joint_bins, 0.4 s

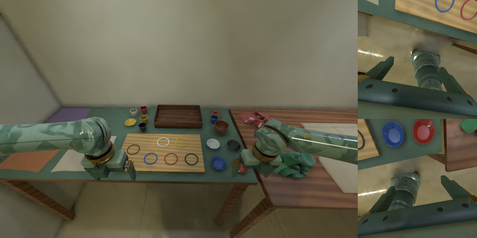R joints 80 59 -96 116 -132 92 -148, 393 -268 171, 0 0 -100, 0 -100 0, 110. L joints 91 54 -102 126 108 -95 102, 359 214 213, 0 -1 -100, 0 -100 1, 110. Torso joints 417. Base. Head 0 40. Camera 126 0 664, 77 0 -64, 0 -100 0

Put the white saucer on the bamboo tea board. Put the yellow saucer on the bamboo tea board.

128 128 128 128 128 128 128 255 122 166 136 101 130 132 61 255 128 128 128 128 128 128
